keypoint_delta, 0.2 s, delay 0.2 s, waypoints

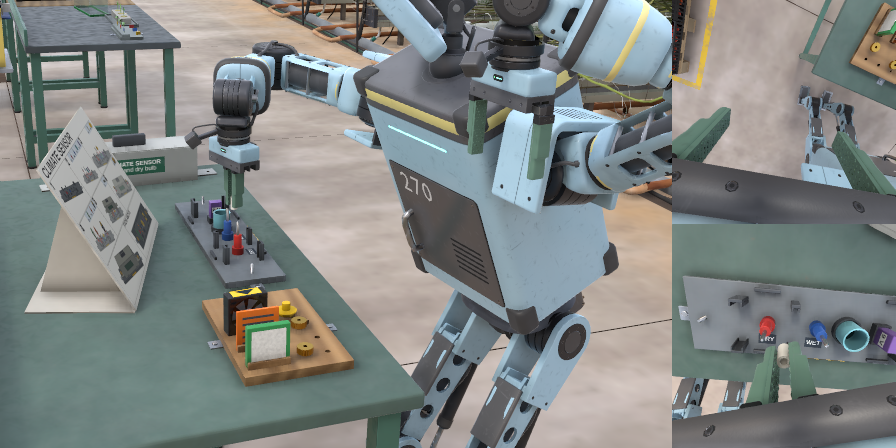R -181 635 1742, 0 100 -1, -64 1 77, 12. L 234 352 1164, 0 100 0, -51 0 86, 110. Base. Camera 754, 1 36 93, 100 -4 0

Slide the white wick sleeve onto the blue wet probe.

R482508548495501503503500498 L500500500499499500499500500 B500500500
